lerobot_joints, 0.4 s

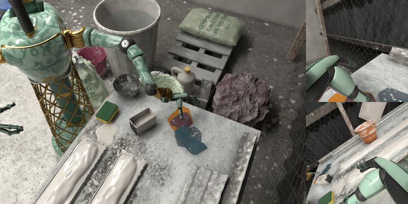R joints 143 59 34 109 -7 -29 18, 406 -96 998, -22 91 -35, 95 13 -27, 81, tips 13 -10 103, 18 89 104, 3 90 105. L joints 99 59 47 60 42 54 -20, 487 562 836, 65 31 -69, 34 -94 -10, 81, tips 13 10 103, 18 -89 104, 3 -89 105. Torso joints 591. Camera 1077 211 1789, -58 18 -80, 32 95 -2
{"right_j1.pos": 142.8, "right_j2.pos": 59.0, "right_j3.pos": 34.0, "right_j4.pos": 109.0, "right_j5.pos": -6.6, "right_j6.pos": -29.4, "right_j7.pos": 17.9, "right_grip.pos": 100, "right_thumb_x.pos": 12.6, "right_thumb_y.pos": -10.3, "right_thumb_z.pos": 103.3, "right_index_x.pos": 17.8, "right_index_y.pos": 89.0, "right_index_z.pos": 104.3, "right_middle_x.pos": 3.4, "right_middle_y.pos": 89.6, "right_middle_z.pos": 105.3, "left_j1.pos": 98.7, "left_j2.pos": 58.6, "left_j3.pos": 46.8, "left_j4.pos": 60.2, "left_j5.pos": 41.9, "left_j6.pos": 54.1, "left_j7.pos": -20.1, "left_grip.pos": 100, "left_thumb_x.pos": 12.7, "left_thumb_y.pos": 10.3, "left_thumb_z.pos": 103.3, "left_index_x.pos": 17.8, "left_index_y.pos": -89.0, "left_index_z.pos": 104.3, "left_middle_x.pos": 3.4, "left_middle_y.pos": -89.5, "left_middle_z.pos": 105.3, "t1.pos": 590.5}

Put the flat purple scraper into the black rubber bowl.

{"right_j1.pos": 142.8, "right_j2.pos": 58.9, "right_j3.pos": 34.1, "right_j4.pos": 109.0, "right_j5.pos": -6.6, "right_j6.pos": -29.4, "right_j7.pos": 17.8, "right_grip.pos": 100, "right_thumb_x.pos": 12.6, "right_thumb_y.pos": -10.3, "right_thumb_z.pos": 103.3, "right_index_x.pos": 17.8, "right_index_y.pos": 89.0, "right_index_z.pos": 104.3, "right_middle_x.pos": 3.4, "right_middle_y.pos": 89.6, "right_middle_z.pos": 105.3, "left_j1.pos": 95.8, "left_j2.pos": 57.3, "left_j3.pos": 46.3, "left_j4.pos": 62.0, "left_j5.pos": 39.9, "left_j6.pos": 55.1, "left_j7.pos": -14.5, "left_grip.pos": 100, "left_thumb_x.pos": 12.7, "left_thumb_y.pos": 10.3, "left_thumb_z.pos": 103.3, "left_index_x.pos": 17.8, "left_index_y.pos": -89.0, "left_index_z.pos": 104.3, "left_middle_x.pos": 3.4, "left_middle_y.pos": -89.5, "left_middle_z.pos": 105.3, "t1.pos": 590.5}
